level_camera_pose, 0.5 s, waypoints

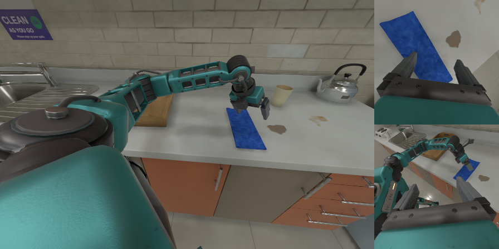R 277 5 63, -59 49 64, 75 4 65, 94. L 253 275 433, 52 82 22, 66 -22 -72, 94. Camera 1234, 0 61 79, 100 0 0
R569501266441549564575504565094 L563569358552582522566478428094

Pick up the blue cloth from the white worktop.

L563580366542581540569500427094
